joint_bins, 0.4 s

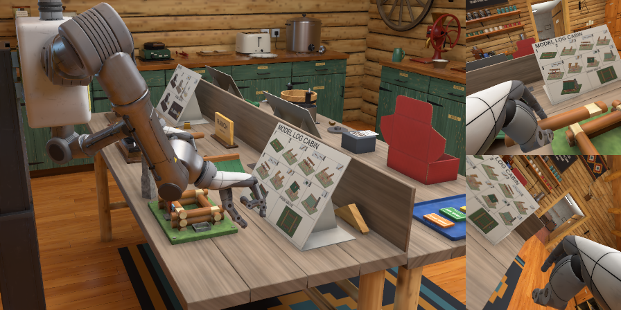R joints -5 109 -58 117 -51 -40 140, 421 -561 201, 33 -24 -91, 94 2 34, 20, tips 14 25 134, 16 77 135, 7 46 79, -11 43 71. L joints -3 13 -45 129 -13 -73 55, 450 30 138, 13 -38 -92, -99 -3 -13, 10, tips 15 -31 134, 17 -67 135, 7 -48 68, -11 -47 60. Torso joints 850. Base. Camera -45 -1565 729, 36 88 -32, 92 -38 0

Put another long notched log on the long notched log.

128 128 128 128 129 128 127 50 128 128 128 128 128 128 128 128 128 128 128 128 128 128 128 128 128 128 128 0 127 128 129 128 128 128 128 128 128 128 128 128 128 136 70 128
